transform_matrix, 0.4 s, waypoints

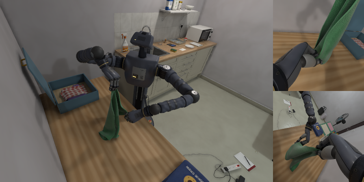R 530 -58 1202, 18 2 -98, 16 99 4, 0, tips 14 44 124, 22 52 126, 2 50 125, -13 47 121, -27 49 110. L 508 30 974, -41 -62 -67, -83 56 0, 0, tips 15 -41 126, 22 -55 127, 4 -49 126, -13 -47 122, -28 -49 110. Base. Camera 1109 212 1690, -77 -17 -62, -28 96 9
right matrix: -0.971 0.160 0.179 0.530 0.166 0.986 0.016 -0.058 -0.174 0.045 -0.984 1.202; gripper: 0.000; thumb: 0.014 0.044 0.124; index: 0.022 0.052 0.126; middle: 0.002 0.050 0.125; ring: -0.013 0.047 0.121; little: -0.027 0.049 0.110
left matrix: -0.376 -0.830 -0.412 0.508 -0.556 0.558 -0.616 0.030 0.742 -0.003 -0.671 0.974; gripper: 0.000; thumb: 0.015 -0.041 0.126; index: 0.022 -0.055 0.127; middle: 0.004 -0.049 0.126; ring: -0.013 -0.047 0.122; little: -0.028 -0.049 0.110
base: 0.000 0.000 0.000

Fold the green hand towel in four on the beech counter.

right matrix: -0.935 0.321 0.152 0.538 0.330 0.943 0.038 -0.066 -0.131 0.085 -0.988 1.210; thumb: 0.021 0.085 0.098; index: 0.018 0.025 0.112; middle: 0.005 0.039 0.118; ring: -0.013 0.048 0.121; little: -0.027 0.050 0.110
left matrix: -0.403 -0.848 -0.345 0.517 -0.621 0.530 -0.577 0.056 0.673 -0.018 -0.740 1.002; thumb: 0.021 -0.090 0.097; index: 0.018 -0.024 0.111; middle: 0.005 -0.036 0.118; ring: -0.013 -0.048 0.122
